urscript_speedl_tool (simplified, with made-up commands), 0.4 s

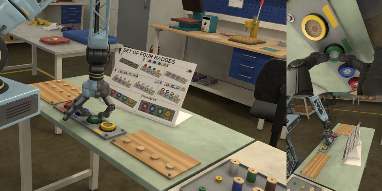R -156 596 1313, 0 100 0, -99 0 -14, 25, tips 0 -26 155, 30 120 160, 0 22 156, -30 120 161. Camera 615, 3 34 94, 100 -9 0

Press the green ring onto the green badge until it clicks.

speedl(in_tool([-0.002, 0.001, -0.019, 0.00, 0.00, 0.00]), a=5)
rq_move(214)
set_thumb([0.000, -0.018, 0.008])
set_index([0.000, 0.016, -0.013])
set_middle([0.000, 0.027, 0.014])
set_ring([0.000, 0.017, -0.014])
